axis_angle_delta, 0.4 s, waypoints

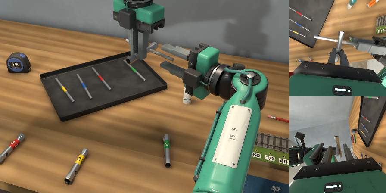R 714 195 228, -27 96 2, -1 1 -100, 36. L 662 238 237, -1 0 -100, 27 -96 0, 14. Camera 296 -341 624, 44 67 -60, 83 -55 0

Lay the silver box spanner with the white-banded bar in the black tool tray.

right position: 2.2 -8.1 0.0; rotation: -0.66 -0.74 -0.11 0.4
left position: 1.1 4.1 -1.0; rotation: -0.01 0.10 0.99 1.0; gripper: 0.0
